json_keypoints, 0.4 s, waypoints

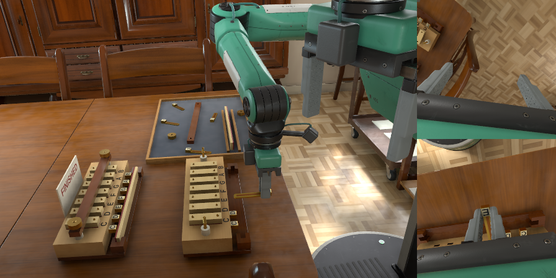R 478 86 72, 0 0 -100, 14 99 0, 13. L 483 400 388, 0 0 -100, -33 94 0, 110. Base. Camera 685 733 576, -12 -87 -48, -98 17 -6
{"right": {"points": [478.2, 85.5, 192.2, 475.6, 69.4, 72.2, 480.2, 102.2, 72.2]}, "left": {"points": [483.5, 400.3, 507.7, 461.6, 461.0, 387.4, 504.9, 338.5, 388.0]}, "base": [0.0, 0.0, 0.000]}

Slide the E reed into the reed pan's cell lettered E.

{"right": {"points": [482.2, 85.1, 165.3, 482.3, 75.1, 45.3, 485.3, 94.9, 45.3]}, "left": {"points": [483.6, 400.4, 507.6, 461.8, 461.2, 387.4, 505.1, 338.6, 387.8]}, "base": [0.1, -0.1, 0.000]}
